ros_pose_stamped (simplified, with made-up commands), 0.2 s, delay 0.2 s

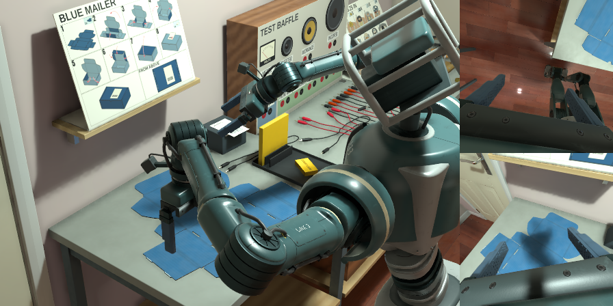R 558 -70 1103, 68 36 -63, 55 -83 12, 110. L 295 370 1115, 0 0 -100, 0 -100 0, 110. Base. Camera -376 1104 1858, 53 -68 -50, -79 -61 -1
right_pose: {position: {x: 0.5575, y: -0.0702, z: 1.1034}, orientation: {x: -0.858, y: -0.286, z: -0.421, w: 0.072}}
right_gripper: {position: 0.1100}
left_pose: {position: {x: 0.2948, y: 0.3704, z: 1.1151}, orientation: {x: -1.000, y: 0.000, z: -0.001, w: 0.000}}
left_gripper: {position: 0.1100}
base: {forward: 0.0000, left: 0.0000, turn_left: 0.000}

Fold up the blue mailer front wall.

right_pose: {position: {x: 0.4943, y: -0.1390, z: 1.0307}, orientation: {x: -0.974, y: -0.051, z: -0.215, w: 0.043}}
left_pose: {position: {x: 0.2947, y: 0.3705, z: 1.1151}, orientation: {x: -1.000, y: 0.000, z: -0.001, w: 0.000}}
base: {forward: 0.0000, left: -0.0001, turn_left: 0.000}
